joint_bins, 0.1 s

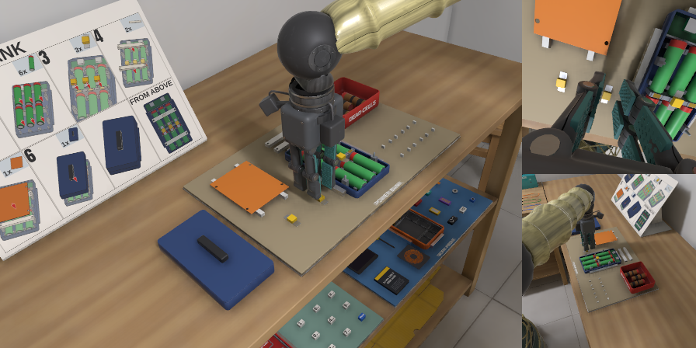R joints 115 1 73 92 -65 -74 64, 628 267 49, 0 0 -100, 35 -94 0, 22. Torso joints 438. Camera 103 533 556, 73 -24 -64, -39 -92 -9

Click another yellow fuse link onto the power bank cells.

128 128 127 128 128 129 128 50 128
